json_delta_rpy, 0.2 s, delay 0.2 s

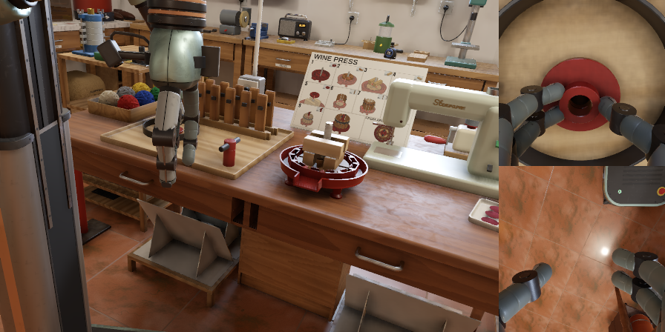R 245 -270 279, 0 -9 -100, -5 99 -9, 54, tips 0 -36 145, 12 35 146, -12 35 146. L 35 578 31, 0 0 -100, 83 -55 0, 29, tips 0 23 145, 12 -23 146, -12 -22 146. Base. Camera 345 -690 470, -3 91 -41, 99 6 8

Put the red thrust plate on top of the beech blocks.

{"right": {"grip": 0.44}, "left": {"position": {"x": 3.6, "y": -2.4, "z": 17.9}, "grip": 0.10}}
